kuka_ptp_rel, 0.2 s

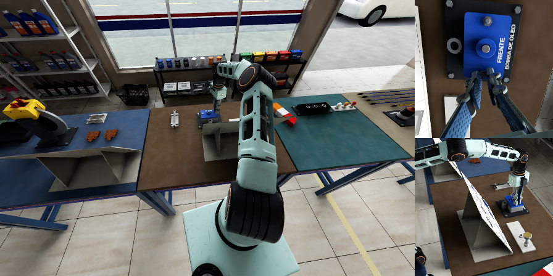R joints 29 70 38 53 -38 67 -98, 677 -153 79, 0 1 -100, 98 18 0, 12. Torso joints 417. Camera -9 114 726, 58 -17 -79, -29 -96 0

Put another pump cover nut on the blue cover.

PTP_REL {A1 -1.69, A2 -1.36, A3 -4.70, A4 0.57, A5 4.59, A6 -1.42, A7 24.18}
GRIP(0.0)
